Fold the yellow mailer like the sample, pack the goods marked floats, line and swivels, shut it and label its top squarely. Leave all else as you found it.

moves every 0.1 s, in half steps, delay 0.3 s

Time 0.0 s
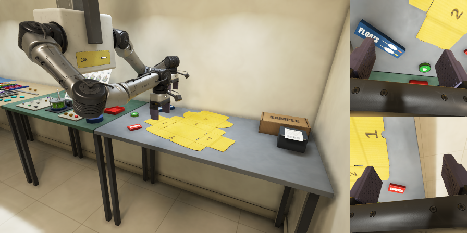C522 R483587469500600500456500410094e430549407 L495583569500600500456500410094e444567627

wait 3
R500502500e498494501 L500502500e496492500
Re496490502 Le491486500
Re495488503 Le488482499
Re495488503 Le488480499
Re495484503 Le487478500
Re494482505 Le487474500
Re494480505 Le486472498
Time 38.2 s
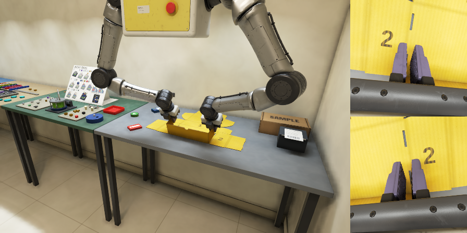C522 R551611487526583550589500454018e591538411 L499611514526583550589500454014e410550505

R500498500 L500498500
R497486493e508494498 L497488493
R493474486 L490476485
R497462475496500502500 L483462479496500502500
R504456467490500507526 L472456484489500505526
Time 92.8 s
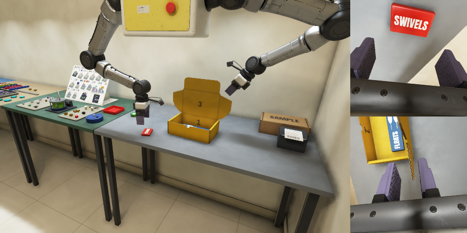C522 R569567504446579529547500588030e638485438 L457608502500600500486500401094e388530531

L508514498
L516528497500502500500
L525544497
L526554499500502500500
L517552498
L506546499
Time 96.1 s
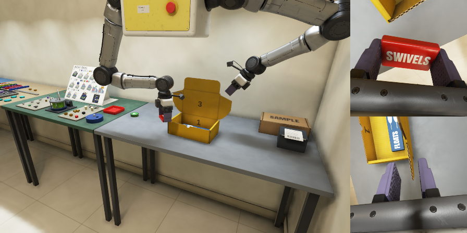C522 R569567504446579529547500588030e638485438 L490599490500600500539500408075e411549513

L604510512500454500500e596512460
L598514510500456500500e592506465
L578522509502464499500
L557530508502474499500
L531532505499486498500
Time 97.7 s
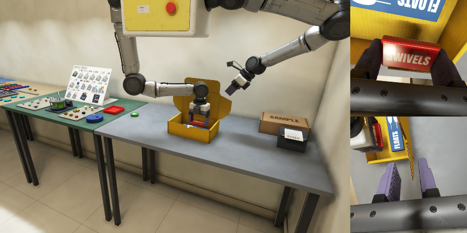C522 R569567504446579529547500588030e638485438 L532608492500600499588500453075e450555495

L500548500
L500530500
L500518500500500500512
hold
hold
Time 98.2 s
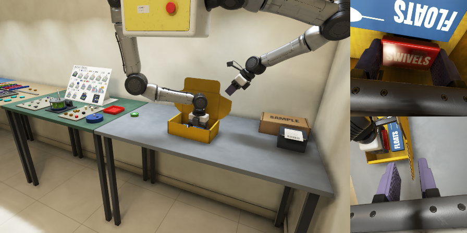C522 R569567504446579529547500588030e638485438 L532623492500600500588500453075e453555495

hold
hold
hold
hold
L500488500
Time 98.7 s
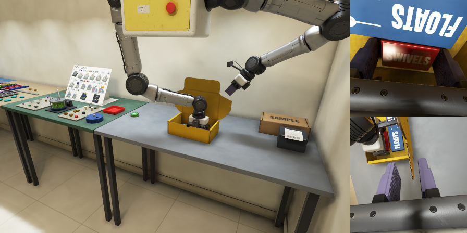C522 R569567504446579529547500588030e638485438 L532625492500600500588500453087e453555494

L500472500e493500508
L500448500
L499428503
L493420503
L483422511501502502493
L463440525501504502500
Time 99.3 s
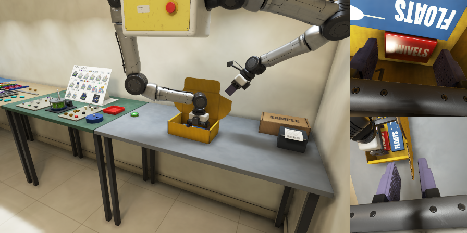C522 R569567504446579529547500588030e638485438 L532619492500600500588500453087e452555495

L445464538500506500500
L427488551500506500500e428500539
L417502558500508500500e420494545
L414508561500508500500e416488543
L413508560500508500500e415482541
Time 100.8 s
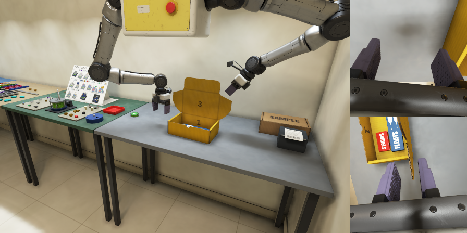C522 R569567504446579529547500588030e638485438 L478604530501600500578500438080e398542520

L413508560501508502500
L415506559500508500500
L413506560500508500500
L415506559500508500500
L422506555500508500500
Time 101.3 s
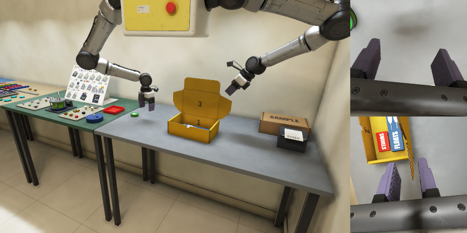C522 R569567504446579529547500588030e638485438 L454606547500600501573500432080e382527528

L432504548500508500500
L450502535
L469502519500502500500
L486502509
hold
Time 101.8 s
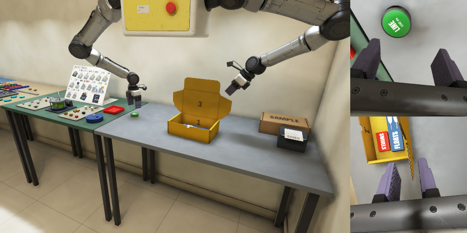C522 R569567504446579529547500588030e638485438 L433608562500600500567500426080e373514533

L500500500
hold
L500502500
L506514504
L512528507
L517544512
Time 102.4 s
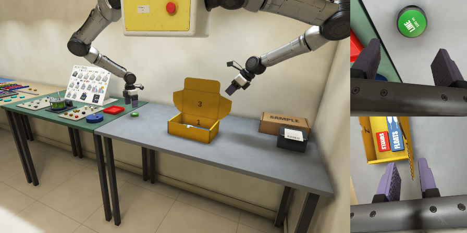C522 R569567504446579529547500588030e638485438 L428608565500600500567500426080e372511534

L518554514
L511554510501502502500
L504548505
L500536500500500500500
L500524500
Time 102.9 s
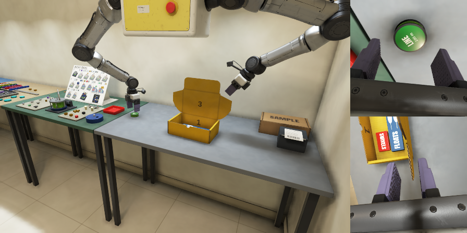C522 R569567504446579529547500588030e638485438 L432617567500600500567500426080e377519534

L500512500
hold
hold
L500500500500500500474
L500500500
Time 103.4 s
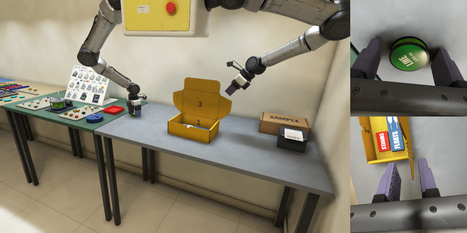C522 R569567504446579529547500588030e638485438 L432626568500600500566500425080e382525533

hold
hold
hold
hold
hold
hold
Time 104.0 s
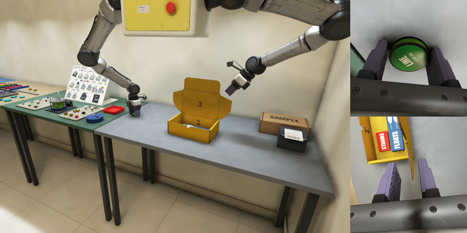C522 R569567504446579529547500588030e638485438 L432626568500600500566500425057e382525533

L500486500
L502470499e485480510
L507454492500498500500
L523444482
L544450463500494500500
L562462450500492500500
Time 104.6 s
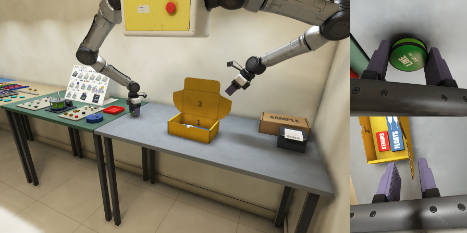C522 R569567504446579529547500588030e638485438 L433621568500600500566500425055e381523534

L577476438500490500500
L583484433500490500500
L587486431500490500500
L587486431500490500500
L585486432500490500500
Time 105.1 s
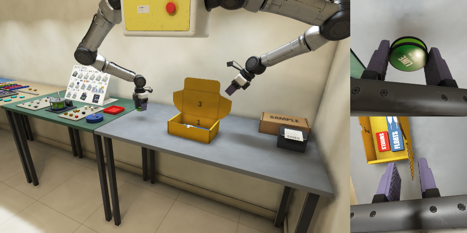C522 R569567504446579529547500588030e638485438 L448611555500600501571501430055e380523532

L584486430500490500500
L584486430498488501500
L587486431497488499500e563546470
L585484432499490498500
L585484432500490500500
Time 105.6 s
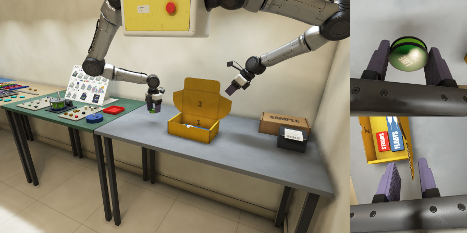C522 R569567504446579529547500588030e638485438 L471606536499600501578501437055e392537523

L584486430500490500500
L585486432500490500500
L583488433500490500500
L579494438500490500500
L563506447500492500500e561516470
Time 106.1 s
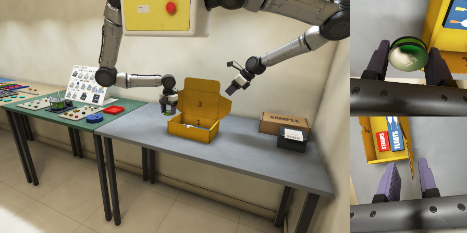C522 R569567504446579529547500588030e638485438 L494602517500600500584500446055e410549513

L546518462500494500500e546510480
L524524482
L509524491
L501514497
hold
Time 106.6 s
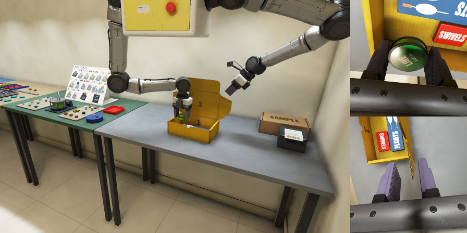C522 R569567504446579529547500588030e638485438 L511604503499600500588501452055e428555503

hold
L500516500
L501534502
L501552502
L501564502
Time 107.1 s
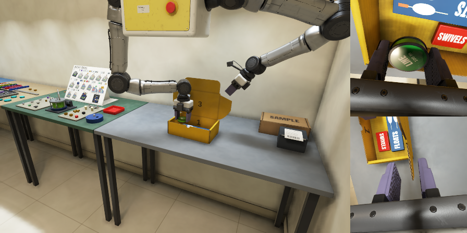C522 R569567504446579529547500588030e638485438 L511606503500600500588500452055e430555502

L500562500499498498500
L500548500
L500530500
L500518500500500500513
L500508500
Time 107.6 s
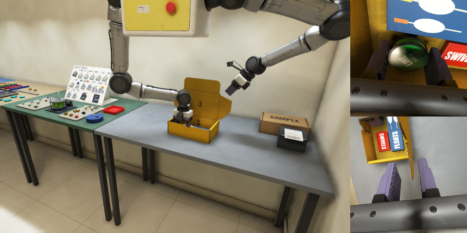C522 R569567504446579529547500588030e638485438 L512621503500600500588500453055e432555501

hold
hold
hold
hold
L500498500
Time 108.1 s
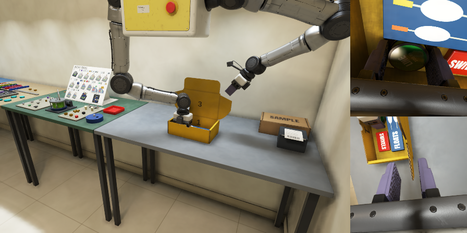C522 R569567504446579529547500588030e638485438 L512625503500600500588500453064e433555500

L500486500
L500470500
L500442500e486498509
L500418500500502500500
L502402499499506498500
L504394494499512498466
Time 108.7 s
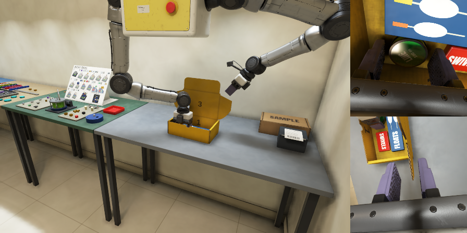C522 R569567504446579529547500588030e638485438 L512622503500600500588500453068e432555500

L508390489500524496500
L513390485498536492500e510500531
L515390481496544491500
L515388480496548491500
L516390477497550490500
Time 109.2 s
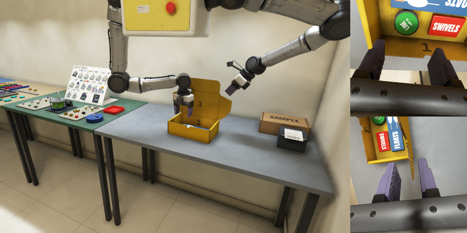C522 R569567504446579529547500588030e638485438 L512595502503600499583498444067e429555503

L518392478497550488500e556492562
L523398487497550488500e574476615
L527410500497552490500e582458638
L539434521496556491500e577440641
L552454539494560487500e565420644
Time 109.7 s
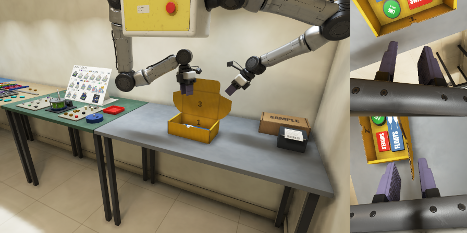C522 R569567503446579529547500588030e638485438 L516565496511599493551489415034e439554514

L564472560494564487500e554402643
L570482571496564487500e541400622
L568486572496560487500e529420584
L560488564494556487500
L545490547496542491500
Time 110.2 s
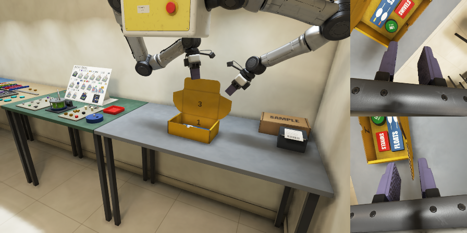C522 R569567504446579529547499588030e638485438 L528549503515597483498483401034e458536552

L530492530499526494500
L516496515500512496500
hold
hold
hold
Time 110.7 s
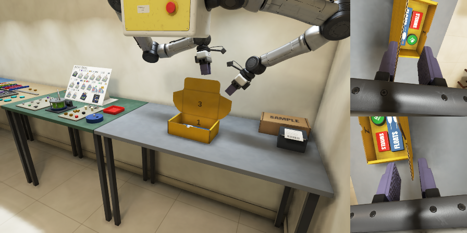C522 R569567504446579529547499588030e638485438 L542546517514595473455482413034e464522565

R493510503 L500508500
R486520507 L499516498
R476534514498500501500 L497526499
R471544518 L499536498
R467548518498500501500 L500540500
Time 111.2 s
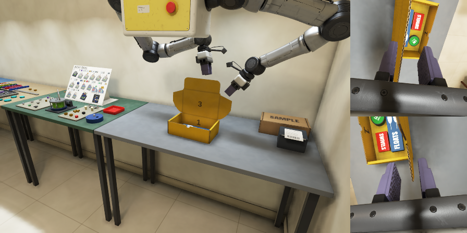C522 R568568504446579529547500588030e638486439 L542547518515595473453483413034e464522566

R468546517 L499538498
R474538515498502501500 L499530498
R482526509498502501470 L500518500
R491512504 L500508500
hold
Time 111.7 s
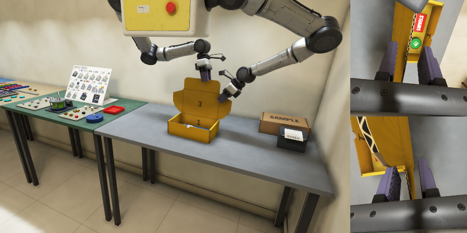C522 R560580509445579528547501588030e635497448 L542557517515595473454483413034e462525563

L500500500
hold
hold
hold
L496500491
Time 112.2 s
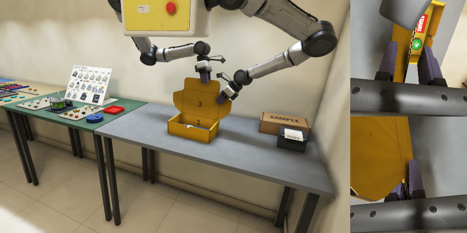C522 R558582510445579528547502588003e633500450 L542558517515595473454483413034e461526563

L490500480
L487502473
L484504472
L483510470
L483518468
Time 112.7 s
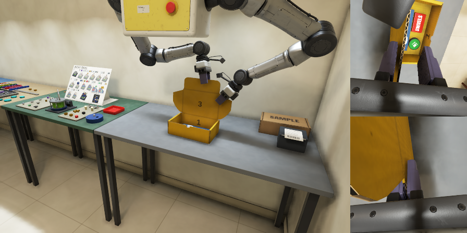C522 R558582510445579528547502588002e633500450 L541558515515595473454483413034e461527562

L483526468
L483532470
L487536477
L489536483
L493532490
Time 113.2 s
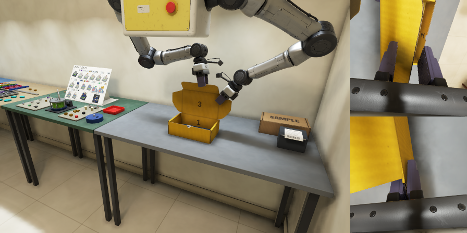C522 R558582510445579528546501589003e633501450 L537561508516595474453484413034e459530559

L495528494
L496520495
L496510497
L497494499
L499478503
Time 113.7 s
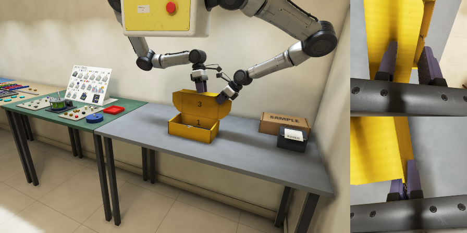C522 R558582510445579528546501589003e633501450 L536568505516595474453484413034e457533556

L504458509
R504500503498502501527 L508444516
L505450515
L493466512498500501496
L474474519498500496500
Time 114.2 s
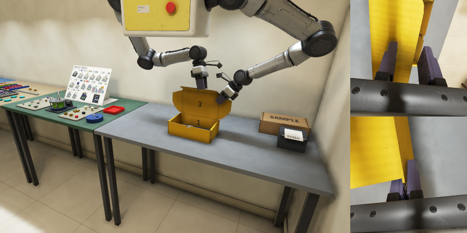C522 R558582509445579528547502588003e633500450 L536562506515595473453483413034e458531558

R497500499 L454476533498498492500
L432486548499498489500
R500500500 L417498558498498487500
R505502497 L410504561498500486500
R513504494 L411506563498500486500
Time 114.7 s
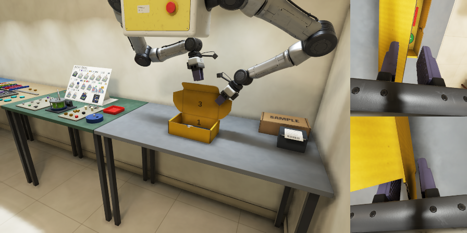C522 R559582510445579528547502588030e634500451 L530553513519594472454484413030e453527563

R521506488 L414512561499498485500
R528508484 L422520560498498483500
R532510483 L438542552498498481500
R532508484 L458562547498498477500
R527506487 L475576541498498477500
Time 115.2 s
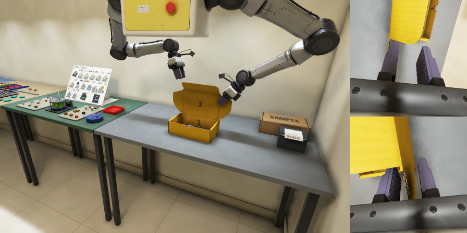C522 R562583508445579528547502588030e634499449 L506555530532590471453489413030e416519567

R515504490 L485578534499498479500
R508502498 L492562524498498483500
L495538513499498489500
R500500500 L499518507499498494500
hold
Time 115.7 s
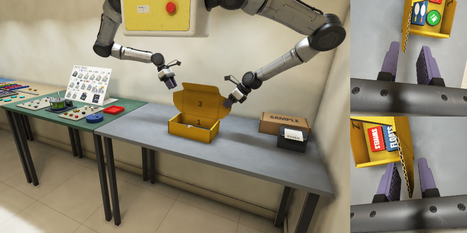C522 R568585505445579528547502588030e636495447 L497572541550581470453496412030e395514559

L500500500
hold
L502502499
R498504501 L508512494
R498506501 L517524489
R496508502500498500500 L527536482
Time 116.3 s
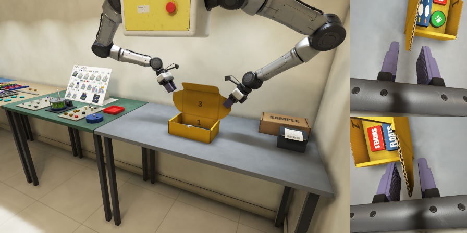C522 R568585505445579528547502588030e636495447 L497576543554579470453498412030e394515557

R497508504 L534544479
R497508504 L530542483503500501500
R496506502501498502470 L521532488503500501470
L510516493
R498502501500500500500 L504504498
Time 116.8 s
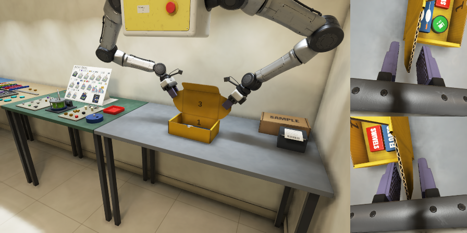C522 R568587505445579527547502588030e635496448 L503584539554579470453498412030e400521556

R500500500
R500500500
hold
hold
hold
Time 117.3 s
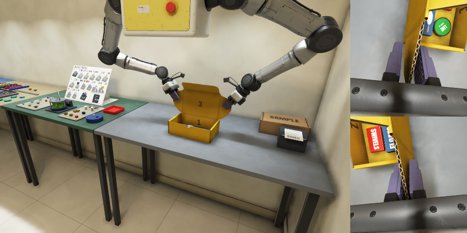C522 R567587505444579527546502589003e635497449 L505587537553579470453498412017e403525554

hold
hold
R500500500500502500500 L500500500500498500500
R498500496500516500500 L498500496500484500500
R494500492500532500500 L497500493500468500500
R491502486499542498500e481536429 L495500485500458500500
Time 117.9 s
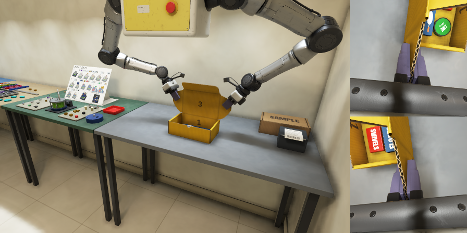C522 R567587505444579527546502589002e635497449 L505587538554579470454498411002e403525554

R489500487500548500500e476538427 L497500484500452500500
R490502489499554498500e471540430 L500500487500446500500
R489502490499560498500e463546433 L501502484500440500500
R485502492499566498500e453554434 L502502481500434500500
R484502494499570498500e443562441 L505500482500432500500
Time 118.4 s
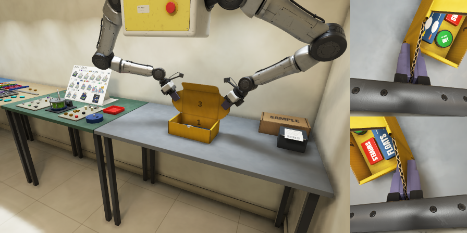C522 R565587503457579544573502568002e632503435 L505587535560579490486498401002e398530544

R480502496499572498500e429572441 L507500483501430502500
R482502500499570498500e420576450 L510502484500428500500
R482502500499570498500e413574462 L510502484500428500500
R483502502499570498500e406574475 L514502487501428502500
R484502503499568498500e404568486 L514502489501434502500
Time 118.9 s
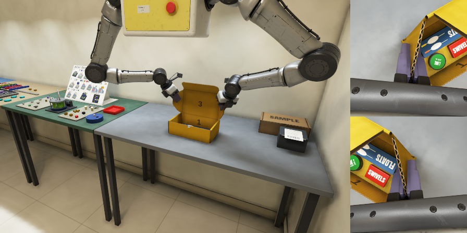C522 R561587501492580560599501512002e618518418 L505587531554580527547499412002e398544513

R487502504499556498500 L512502492500446500500e566510417
R488502503502540499500 L506502495502460499500e548504443
R491506495511520495500 L498504492511478495500e515496462
R491510486523508489500 L490510485523492489500e483488470
R490516474533502482500 L484516477534498483500e466482467
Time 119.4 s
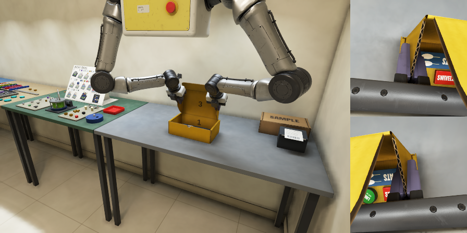C522 R557587502528579554589500454002e594536412 L509587527529580553588500452002e416550480

R488520470542502477500 L482520473543498479500e467480463
R487524469546500476500 L482524473547498477500e475482472
R488528470546500476500 L482528473547498477500e486490489
R490532476546502476500 L484532477547500477500
R490532478544502476500 L487532482545500478500
